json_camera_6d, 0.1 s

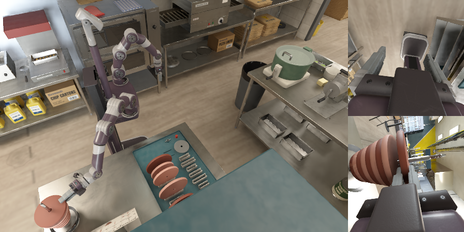R -621 472 1154, -67 59 -45, -4 -63 -77, 16. L -140 -360 1889, 0 67 75, 33 70 -63, 94. Base. Camera 1398, 0 -67 -75
{"right": {"position": [-0.621, 0.472, 1.154], "rotation": [0.745, 0.495, -0.447, -0.042, -0.634, -0.772], "gripper": 0.016}, "left": {"position": [-0.140, -0.360, 1.889], "rotation": [0.942, -0.250, 0.222, 0.335, 0.703, -0.628], "gripper": 0.094}, "base": [0.000, 0.000, 0.000]}

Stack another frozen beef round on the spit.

{"right": {"position": [-0.621, 0.474, 1.158], "rotation": [0.745, 0.497, -0.445, -0.043, -0.630, -0.775], "gripper": 0.000}, "left": {"position": [-0.140, -0.360, 1.889], "rotation": [0.942, -0.249, 0.223, 0.335, 0.702, -0.628], "gripper": 0.094}, "base": [0.000, 0.000, 0.000]}
